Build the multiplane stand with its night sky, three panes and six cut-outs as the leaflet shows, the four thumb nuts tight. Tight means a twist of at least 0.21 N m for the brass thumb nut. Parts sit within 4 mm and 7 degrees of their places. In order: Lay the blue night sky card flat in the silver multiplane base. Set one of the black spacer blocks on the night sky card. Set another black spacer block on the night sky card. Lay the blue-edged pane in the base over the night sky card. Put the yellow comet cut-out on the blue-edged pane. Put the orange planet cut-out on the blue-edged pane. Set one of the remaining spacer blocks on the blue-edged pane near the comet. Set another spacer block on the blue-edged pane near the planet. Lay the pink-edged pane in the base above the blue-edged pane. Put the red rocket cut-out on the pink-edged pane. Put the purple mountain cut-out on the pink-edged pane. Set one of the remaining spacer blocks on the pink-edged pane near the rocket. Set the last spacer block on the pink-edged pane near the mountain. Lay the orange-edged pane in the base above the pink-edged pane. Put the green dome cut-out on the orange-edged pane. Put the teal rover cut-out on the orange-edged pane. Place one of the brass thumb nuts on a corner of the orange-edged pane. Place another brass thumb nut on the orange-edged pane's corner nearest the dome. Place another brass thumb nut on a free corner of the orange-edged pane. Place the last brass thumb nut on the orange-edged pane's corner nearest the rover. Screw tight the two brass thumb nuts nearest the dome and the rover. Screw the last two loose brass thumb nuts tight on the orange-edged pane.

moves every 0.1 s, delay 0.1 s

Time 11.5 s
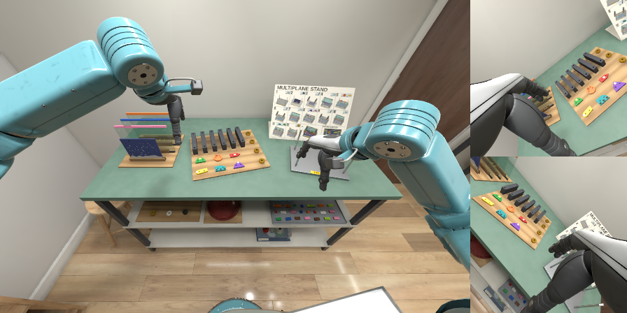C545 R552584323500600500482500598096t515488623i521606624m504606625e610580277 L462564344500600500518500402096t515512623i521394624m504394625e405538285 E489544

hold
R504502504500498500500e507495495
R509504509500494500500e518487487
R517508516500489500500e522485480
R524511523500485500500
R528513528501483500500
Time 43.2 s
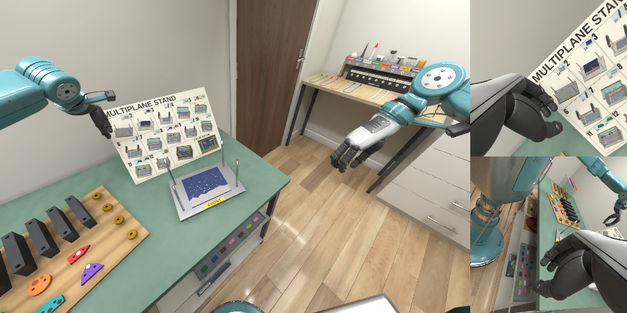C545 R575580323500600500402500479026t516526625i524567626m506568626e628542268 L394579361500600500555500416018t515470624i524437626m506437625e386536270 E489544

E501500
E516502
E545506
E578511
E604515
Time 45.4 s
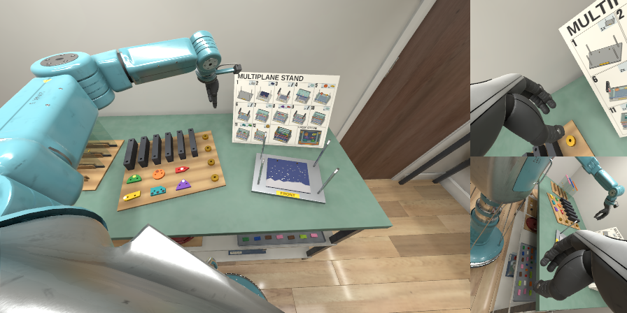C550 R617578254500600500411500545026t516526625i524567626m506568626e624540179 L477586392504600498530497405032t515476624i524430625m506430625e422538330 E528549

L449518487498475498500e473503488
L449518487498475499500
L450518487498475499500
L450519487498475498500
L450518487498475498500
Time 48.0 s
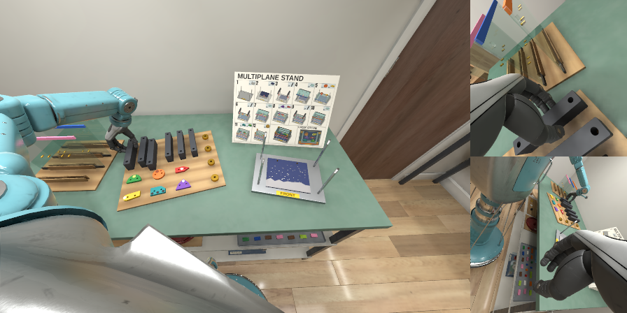C550 R617578254500600500411500545026t516526625i524567626m506568626e624540179 L389625370516599504595484525032t515476624i524430625m506430625e390546309 E528549

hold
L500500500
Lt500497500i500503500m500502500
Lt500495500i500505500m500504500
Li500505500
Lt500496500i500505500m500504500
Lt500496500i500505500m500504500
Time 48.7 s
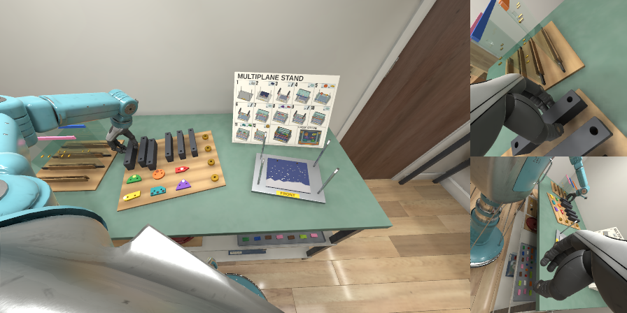C550 R617578254500600500411500545026t516526625i524567626m506568626e624540179 L389626370516599504595484525024t515473624i524434626m506433625e390546309 E528549

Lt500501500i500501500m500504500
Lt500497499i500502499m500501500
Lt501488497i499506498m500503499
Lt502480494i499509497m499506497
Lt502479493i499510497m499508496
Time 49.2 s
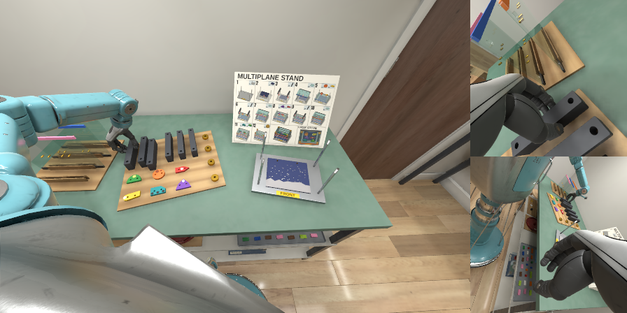C550 R617578254500600500411500545026t516526625i524567626m506568626e624540179 L389626370516599504595484525021t515472624i524436625m507435625e390546309 E528549

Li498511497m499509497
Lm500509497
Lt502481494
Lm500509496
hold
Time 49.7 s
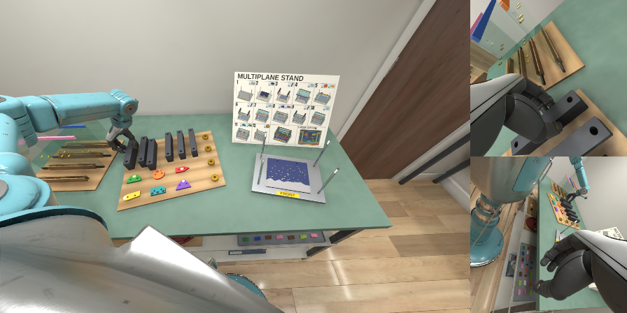C550 R617578254500600500411500545026t516526625i524567626m506568626e624540179 L389625370516599504595484525019t515470624i523436626m506436625e390546309 E528549

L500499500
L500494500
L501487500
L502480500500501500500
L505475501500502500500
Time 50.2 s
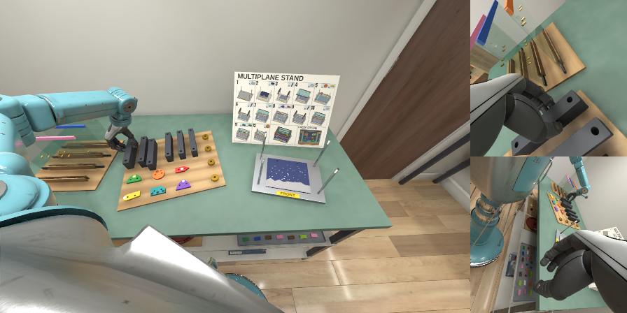C550 R617578254500600500411500545026t516526625i524567626m506568626e624540179 L389623370516599504595484525019t515470624i523436626m506436625e389545308 E528549

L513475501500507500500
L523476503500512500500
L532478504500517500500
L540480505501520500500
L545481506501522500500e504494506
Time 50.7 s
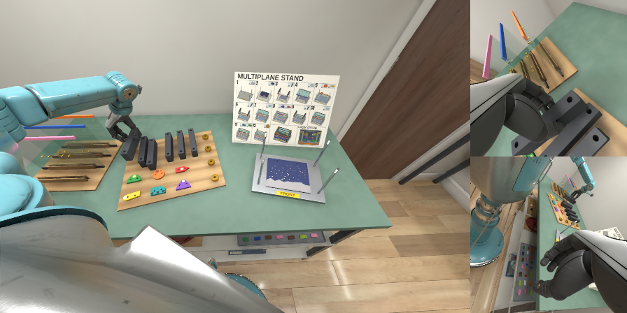C550 R617578254500600500411500545026t516526625i524567626m506568626e624540179 L398610371516599502598484508019t515470624i523436626m506436625e388543307 E528549

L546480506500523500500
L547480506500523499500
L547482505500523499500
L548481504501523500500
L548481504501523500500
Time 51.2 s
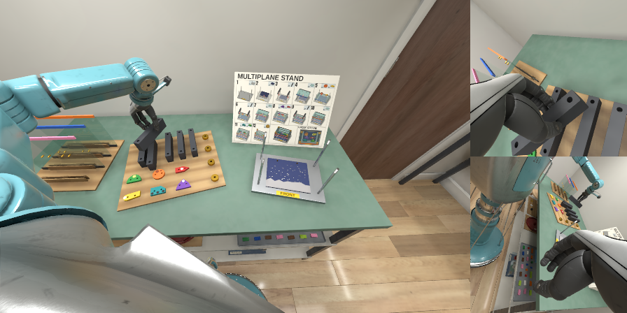C550 R617578254500600500411500545026t516526625i524567626m506568626e624540179 L423600374516599496593484467019t515470624i523436626m506436625e392541311 E528549

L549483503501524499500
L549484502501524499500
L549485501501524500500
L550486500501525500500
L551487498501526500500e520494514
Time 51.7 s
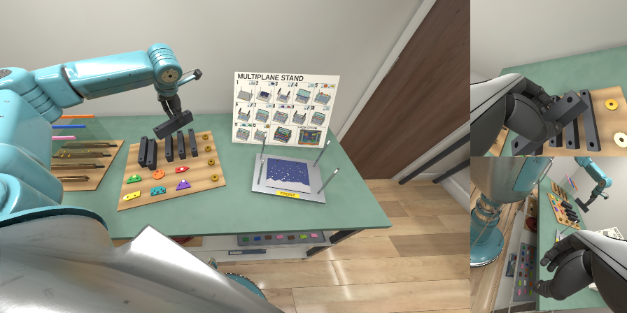C550 R617578254500600500411500545026t516526625i524567626m506568626e624540179 L450591374513599492569485429019t515470624i523436626m506436625e401540319 E528549

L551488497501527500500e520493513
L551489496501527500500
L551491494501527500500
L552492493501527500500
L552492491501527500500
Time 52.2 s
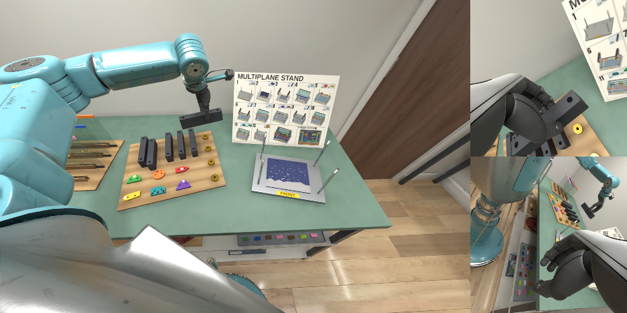C550 R617578255500600500411500545026t516526625i524567626m506568626e624540179 L477585372507599489526487404019t515470624i523436626m506436625e412538326 E528549

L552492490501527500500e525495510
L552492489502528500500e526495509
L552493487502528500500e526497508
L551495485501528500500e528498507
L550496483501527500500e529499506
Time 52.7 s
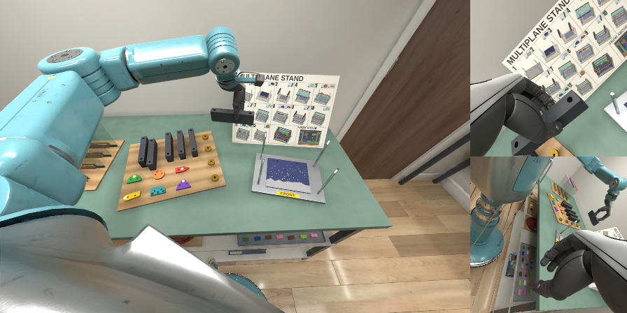C550 R617578255500600500411500545026t516526625i524567626m506568626e624540179 L505581366500599489475490404019t515470624i523436626m506436625e427536331 E528549

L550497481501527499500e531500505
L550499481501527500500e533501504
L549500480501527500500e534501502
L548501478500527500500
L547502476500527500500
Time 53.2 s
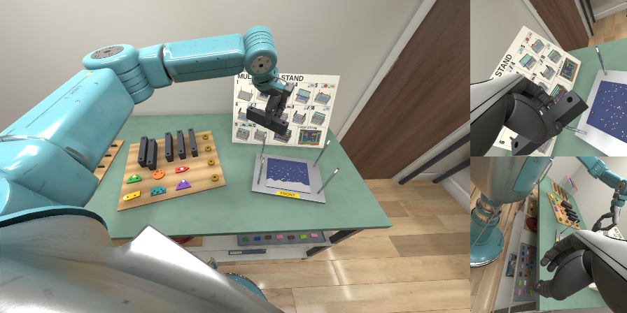C550 R617578255500600500411500545026t516526625i524567626m506568626e624540179 L532580356495600492431491429019t515470624i523436626m506436625e445536334 E528549

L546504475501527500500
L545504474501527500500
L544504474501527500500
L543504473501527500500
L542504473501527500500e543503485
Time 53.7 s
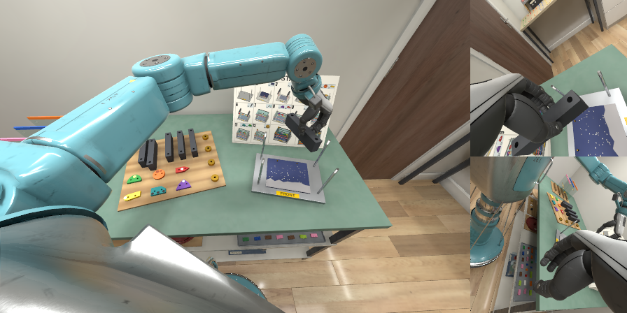C550 R618579255500600500411500545026t516526625i524567626m506568626e624540179 L557582342491600497405490472019t515470624i523436626m506436625e467539331 E528549

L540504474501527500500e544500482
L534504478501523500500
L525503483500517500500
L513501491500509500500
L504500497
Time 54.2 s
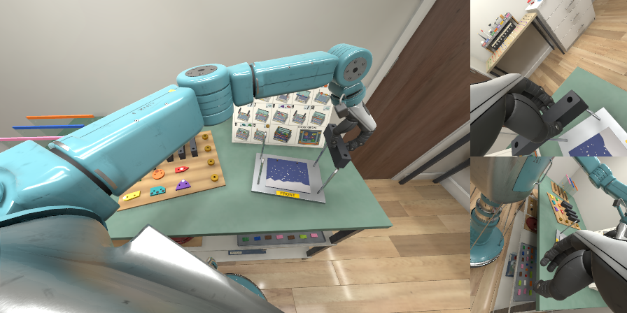C550 R617578254500600500411500545026t516526625i524567626m506568626e624540179 L576583329490599501402490515019t515470624i523436626m506436625e488540321 E528549

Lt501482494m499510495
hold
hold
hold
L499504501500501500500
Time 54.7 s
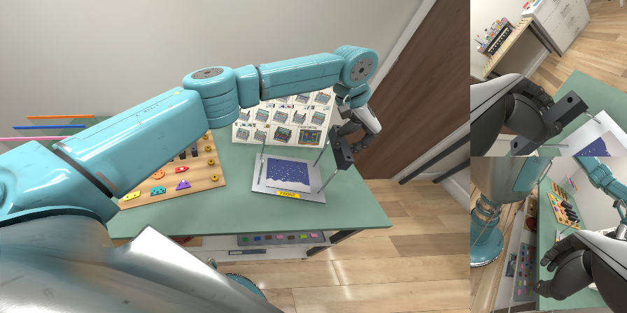C550 R617578254500600500411500545026t516526625i524567626m506568626e624540179 L577584328490599502402490517019t515470624i523436626m506436624e489540320 E528549

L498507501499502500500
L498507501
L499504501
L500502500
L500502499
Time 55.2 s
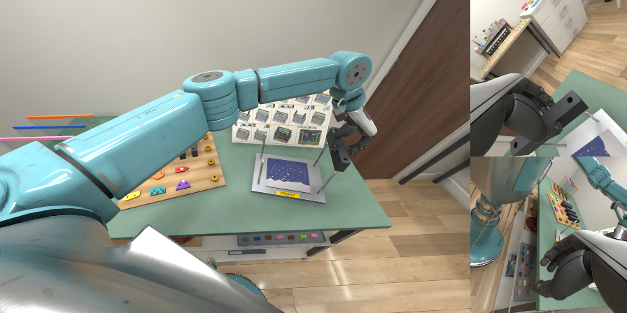C550 R617578254500600500411500545026t516526625i524567626m506568626e624540179 L577586329490599501402490519019t515470624i523436626m506436624e489542320 E528549

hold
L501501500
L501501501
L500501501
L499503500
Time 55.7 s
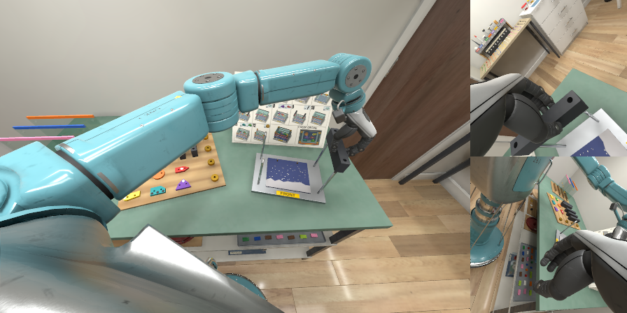C550 R617578254500600500411500545026t516526625i524567626m506568626e624540179 L577587329490599501402490519019t515470624i523436626m506436624e489542320 E528549

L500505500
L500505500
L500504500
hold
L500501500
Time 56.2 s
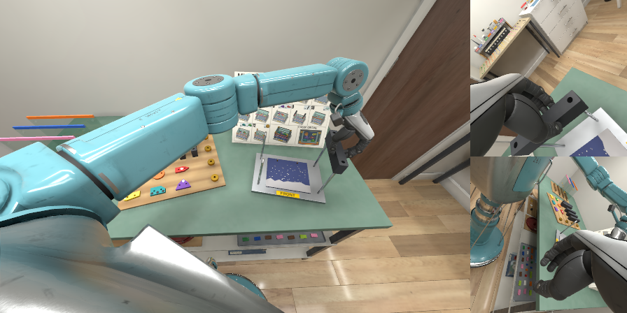C550 R617578254500600500411500545026t516526625i524567626m506568626e624540179 L577589329490599501402490519019t515470624i523436626m506436624e489544320 E528549

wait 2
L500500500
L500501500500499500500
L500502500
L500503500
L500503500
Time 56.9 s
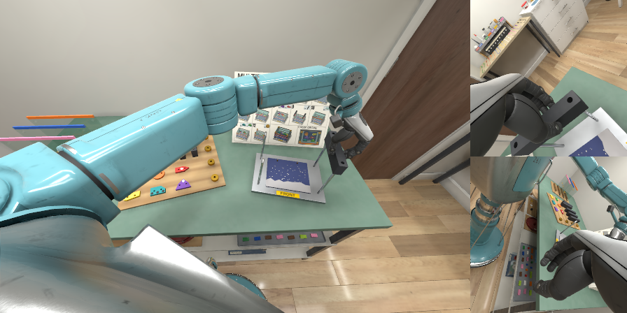C550 R617578254500600500411500545026t516526625i524567626m506568626e624540179 L577590329490599501402490518019t515470624i523436626m506436624e489544320 E528549

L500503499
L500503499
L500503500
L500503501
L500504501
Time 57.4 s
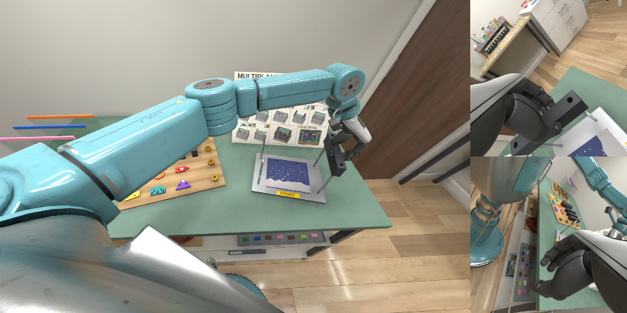C550 R617578254500600500411500545026t516526625i524567626m506568626e624540179 L577592328490599501402490518019t515470624i523436626m506436624e489545320 E528549

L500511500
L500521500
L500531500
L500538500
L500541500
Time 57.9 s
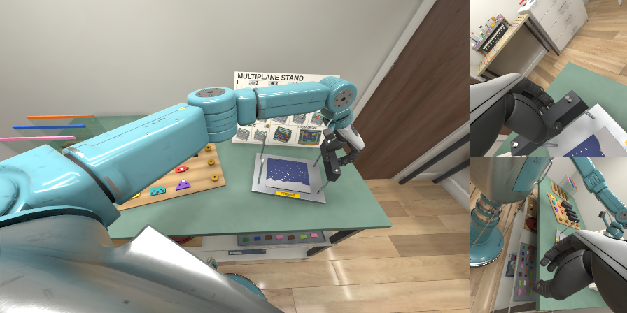C550 R617578254500600500411500545026t516526625i524567626m506568626e624540179 L577601329490599501402490518019t515470624i523436626m506436624e489550319 E528549

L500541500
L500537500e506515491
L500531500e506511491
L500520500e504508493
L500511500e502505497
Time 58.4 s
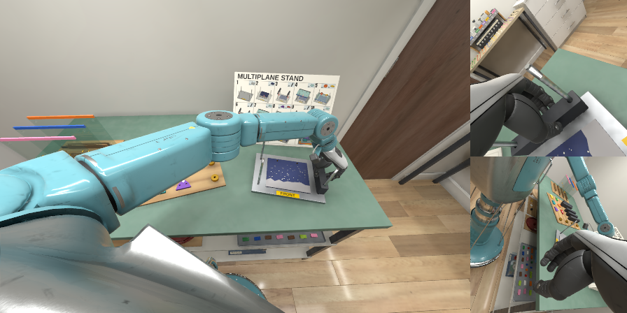C550 R617578255500600500411500545026t516526625i524567626m506568626e624540179 L577622329490599501402490518019t515470624i523436626m506436624e491560314 E528549

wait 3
L500501500t501486496i499508497m500507497
Lt500495499i500503499m500502499
Lt500501500i500499500m500499500
Lt500501500i500499500m500499500
Lt500502500i500498500m500498500
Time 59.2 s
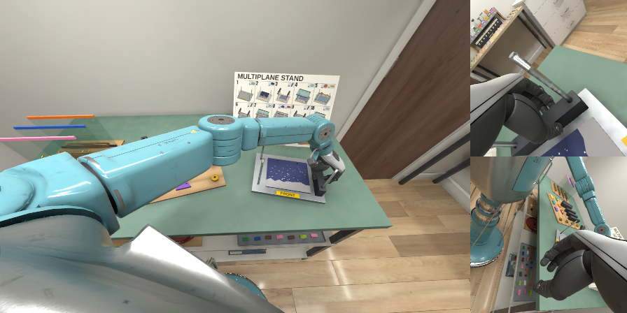C550 R617578255500600500411500545026t516526625i524567626m506568626e624540179 L577624329490599501402490518022t515472624i523435625m506435624e492561314 E528549

Lt500502500i500498500m500498500
Lt500505500i500493500m500494500
Lt500505500
Lm500496501
Lt501502500
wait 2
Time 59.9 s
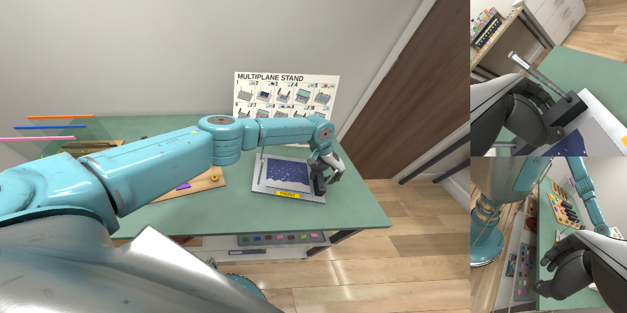C550 R617578254500600500411500545026t516526625i524567626m506568626e624540179 L577625329490599501402490518035t515478624i523428625m506428625e492561314 E528549

L500497500
L500486500
L500472500
L498460501
L496453502
L488456505499499500500
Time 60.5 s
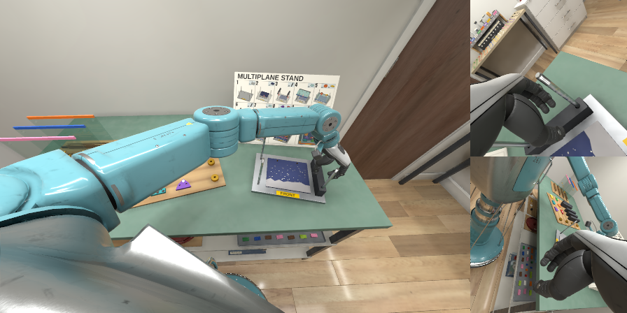C550 R617578255500600500411500545026t516526625i524567626m506568626e624540179 L577614329490600501402490518035t515478624i523428625m506428625e490556317 E528549

L478462509499498501500
L466471514500496501500e465484522
L459478517500496501500e457488521
L454483518500496501500e454491519
L452484519499495501500e453493515
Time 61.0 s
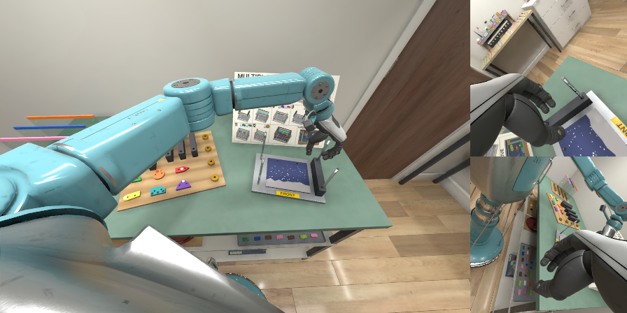C550 R617578255500600500411500545026t516526625i524567626m506568626e624540179 L563595335489599501401489513035t515478624i523428625m506428625e474547328 E528549

L451486520499495501500e453494511
L451488521500495501500e455495507
L452492521500495501500e456496504
L452495521500495501500
L451498521500495501500
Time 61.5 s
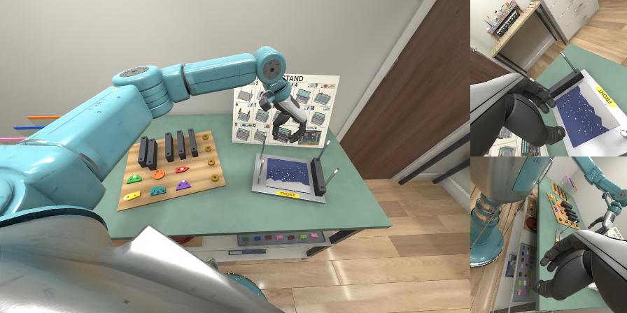C550 R618578255500600500411500545026t516526625i524567626m506568626e624540179 L537588346489599500401489504035t515478624i523428625m506428625e449544333 E528549

L451500521500495501500
L451504522499495501500
L451508522499495501500
L452511522500495501500e466500491
L453513521500495501500
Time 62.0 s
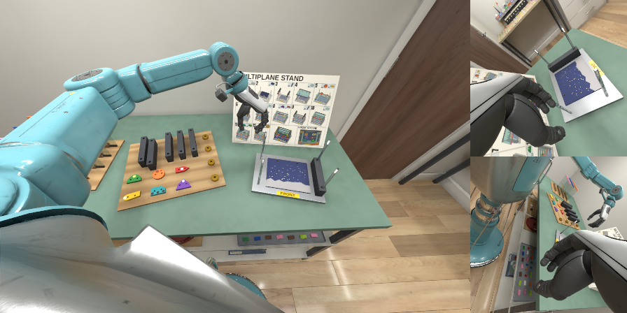C550 R617578255500600500411500545026t516526625i524567626m506568626e624540179 L510589358488599498401488494035t515478624i523428625m506428625e427546331 E528549

L453515520500495501500
L453519520500495501500
L455522519500496501500
L456524519500496501500
L456525518500495502500
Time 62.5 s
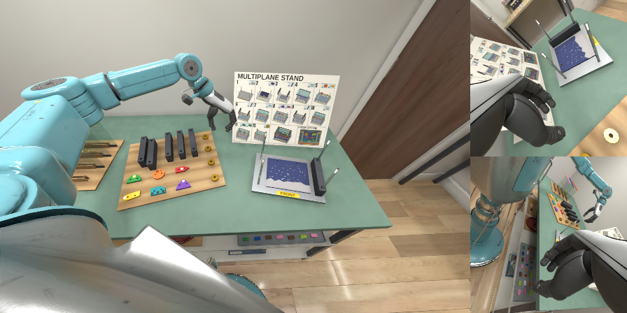C550 R617578254500600500411500545026t516526625i524567626m506568626e624540179 L485598369487599497402486486035t515478624i523428625m506428625e412547325 E528549

L456526518500495501500
L456527518501496501500e488503492
L457527517501496501500e491502494
L463523514500496501500
L472517511500497501500
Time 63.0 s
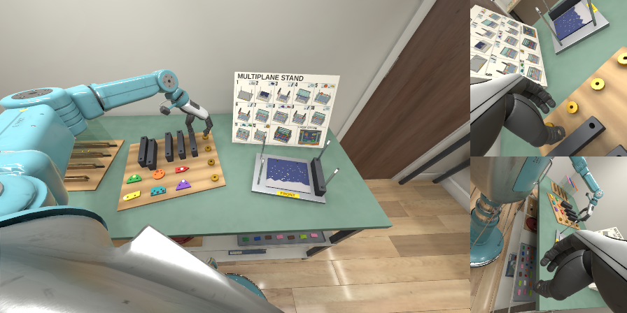C550 R617578254500600500411500545026t516526625i524567626m506568626e624540179 L461612379485599497404485478035t515478624i523428625m506428625e404550320 E528549

L485510506
hold
L500500500
hold
L500501500t500499500i500502500m500502500
L500510500t500496500
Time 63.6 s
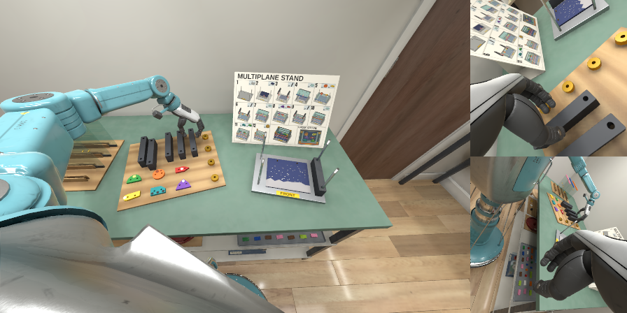C550 R617578254500600500411500545026t516526625i524567626m506568626e624540179 L453617382484599496405484475035t515478624i523428625m506428625e404551320 E528549

L500519500t500499500
L501520500t500496500i500502500m500502500
L500516500t500501500i501500500m501500500
L500508500m500499500
L500503500m500499500
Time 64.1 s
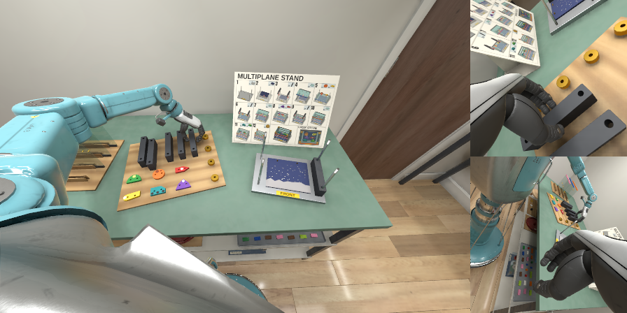C550 R617578254500600500411500545026t516526625i524567626m506568626e624540179 L453625382484599496405484475029t515475624i524430625m506431625e405554320 E528549

hold
hold
Lt500498500i500503500m500503500
Lt500496500i500505500m500505500
Li500505500m500505500
Lt500497500i500505500m500505500
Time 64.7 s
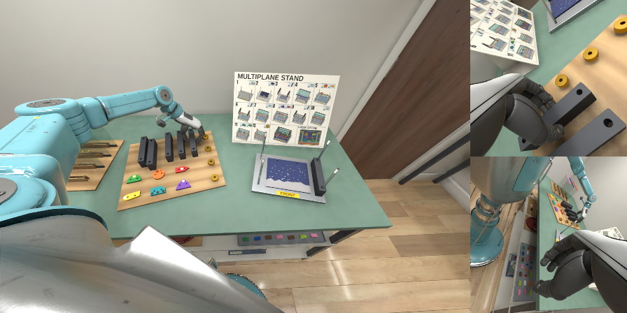C550 R617578254500600500411500545026t516526625i524567626m506568626e624540179 L453626382484599496405484475026t515474624i524433625m506433625e406555320 E528549

Lt500497500i500505500m500505500
Lt500501500i499506500m500503500
Lt500496499i499502499m500502499
Lt501487497i499504498m500504497
Lt502479494i499507497m500507496
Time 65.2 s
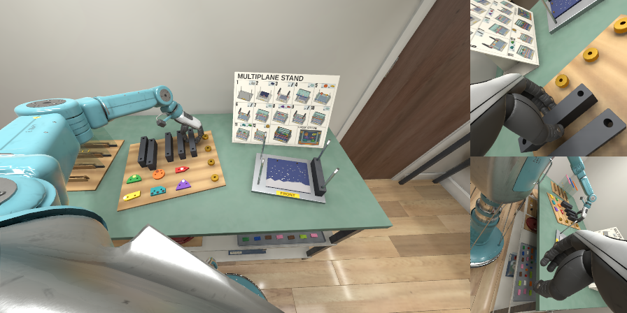C550 R617578254500600500411500545026t516526625i524567626m506568626e624540179 L453626382484599496405484475022t515474624i524437626m506437625e406555320 E528549

Lt502479494i499509497m500508496
Li498510497m499510496
hold
hold
L500493500
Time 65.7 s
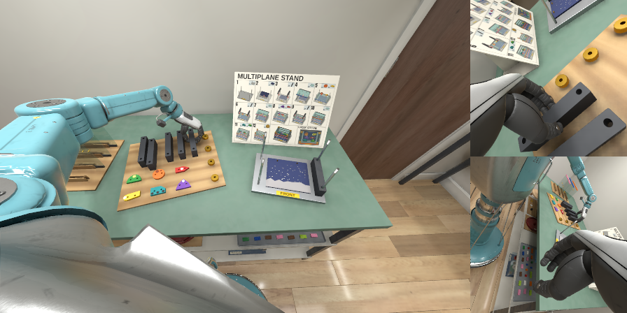C550 R617578254500600500411500545026t516526625i524567626m506568626e624540179 L453626382484599496405484475019t515471624i523437625m506437625e406555320 E528549

L501485500
L502478499
L506475497500501500500
L515475492500502500500
L525477487500504500500
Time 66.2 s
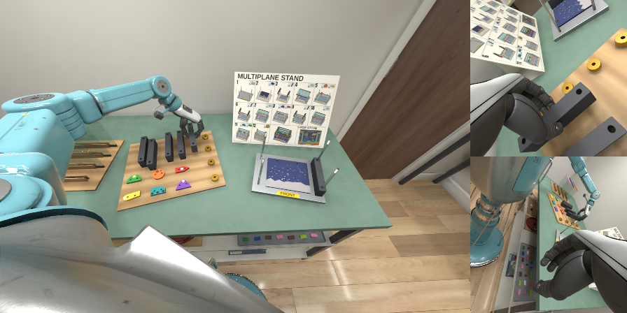C550 R617578254500600500411500545026t516526625i524567626m506568626e624540179 L455616381484599496404484476019t515471624i523437625m506437625e404552320 E528549

L535478482500506499500
L542479479500508499500e508492507
L545480476499509499500e512494509
L546481476499508499500e514497509
L546481476500508499500
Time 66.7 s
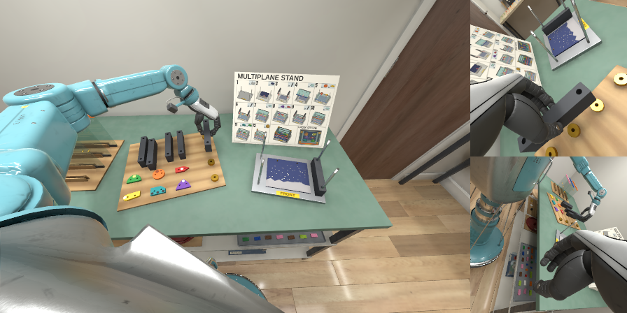C550 R617578254500600500411500545026t516526625i524567626m506568626e624540179 L476605370485599498402485489019t516471624i523437625m506437625e406548322 E528549

L546481476500508499500
L546481477500508499500
L545480477500508499500
L545480476500508499500t500481494m500509497
L546480476500509499500e532492512
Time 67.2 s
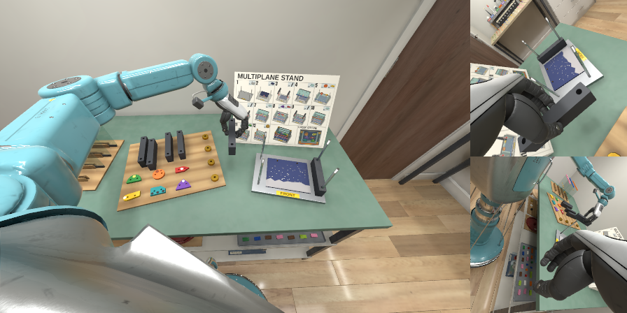C550 R617578254500600500411500545026t516526625i524567626m506568626e624540179 L500594357486599501401486503019t515471624i523437625m506437625e418547328 E528549

L546481476500509499500
L544481477500508499500
L538484481500506499500
L529487485500505499500
L516493492
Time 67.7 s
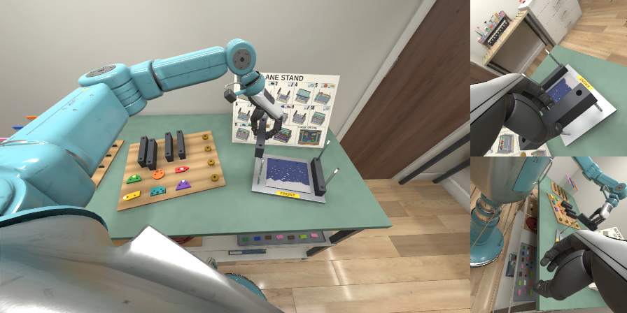C550 R617578254500600500411500545026t516526625i524567626m506568626e624540179 L523584345488599503402487517019t514471624i523437625m506437625e436544333 E528549

hold
hold
L499500500
hold
L499504499500499499500
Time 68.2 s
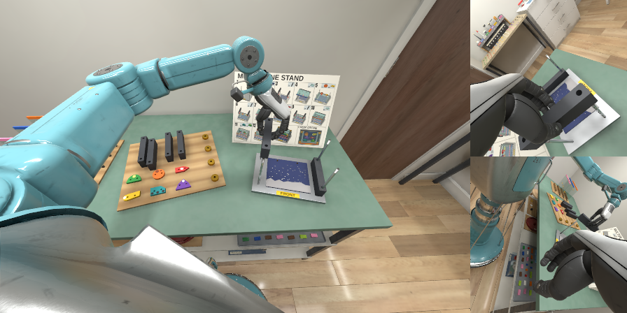C550 R617578254500600500411500545026t516526625i524567626m506568626e624540179 L525583344488599503403488519019t514471624i523437625m506437625e440543333 E528549

L498508499501499499500t503481494i499510497
L498507499501499499500
L499505500
hold
L500501499
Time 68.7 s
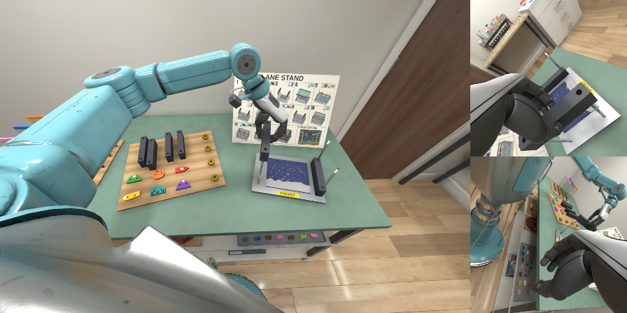C550 R617578254500600500411500545026t516526625i524567626m506568626e624540179 L525586343490599504402489517019t515471624i524437625m506437625e438545333 E528549

L500501499
L500502500
hold
L500501501
L500503500
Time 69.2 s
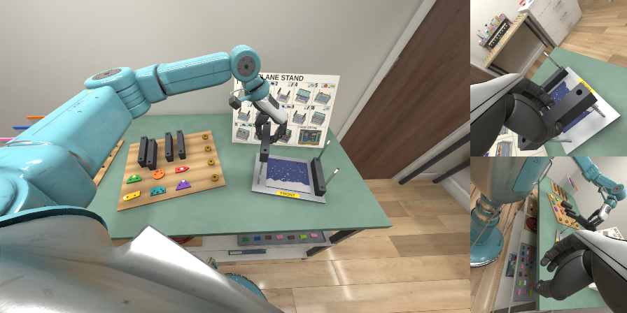C550 R617578254500600500411500545026t516526625i524567626m506568626e624540179 L525587343490599504402489518019t515471624i524437625m506437625e438545333 E528549

L500505499
L500505500
L500504500
L500503500
hold
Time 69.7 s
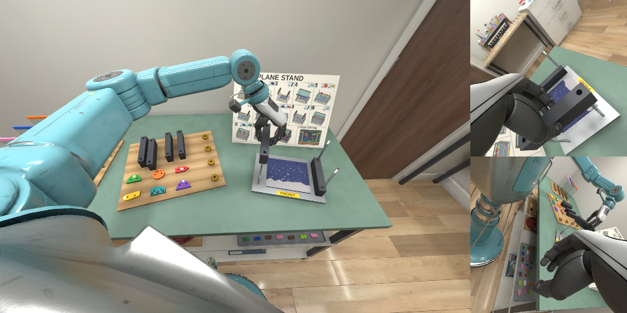C550 R617578254500600500411500545026t516526625i524567626m506568626e624540179 L525590343490599504402489518019t515471624i524437625m506437625e438547333 E528549

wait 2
L500500500
L500501501
L500502501
L500502500
L500503500
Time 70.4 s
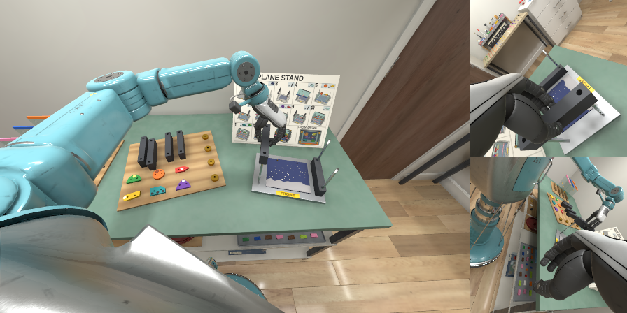C550 R617578254500600500411500545026t516526625i524567626m506568626e624540179 L525590344490599504402489518019t515471624i524437625m506437625e438547333 E528549

L500503499
L500503499
L500503500
L500503501
L500505501e500498500
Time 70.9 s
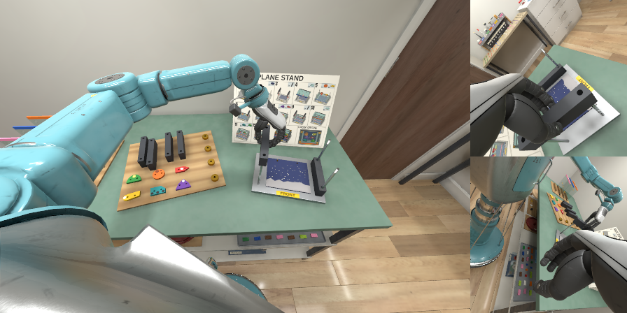C550 R617578254500600500411500545026t516526625i524567626m506568626e624540179 L525592343490599504402489518019t515471624i524437625m506437625e438548333 E528549

L500513501
L500522501
L499537501
L499547501499501501500
L499549500
